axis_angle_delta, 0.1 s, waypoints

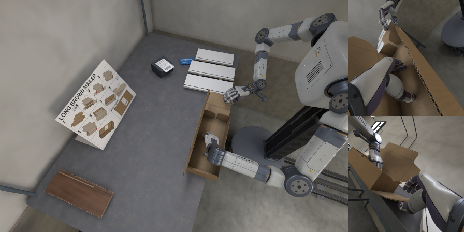R 409 5 63, 65 45 -62, 50 35 79, 36, tips 15 20 124, 21 71 125, 4 72 126, -12 72 122, -28 73 110. L 502 293 17, 26 -5 -96, 14 99 -2, 81, tips 14 1 124, 20 -94 125, 4 -94 125, -13 -95 121, -27 -94 107. Base. Camera 610 689 982, 10 -49 -86, -98 -20 0

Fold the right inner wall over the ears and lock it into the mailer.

right position: 1.2 2.0 2.9; rotation: -0.27 0.94 0.20 0.5; gripper: 3.3; thumb: 0.0 0.3 0.0; index: -0.1 0.0 0.0; little: 0.0 -0.1 0.0
left position: 0.1 0.0 -0.9; rotation: 0.94 0.35 0.08 0.8; gripper: 7.9; thumb: 0.1 -0.1 0.0; index: 0.1 0.1 0.0; middle: 0.0 0.1 0.0; ring: 0.0 0.0 0.0; little: -0.1 -0.2 0.0
base: 0.0 0.0 0.0
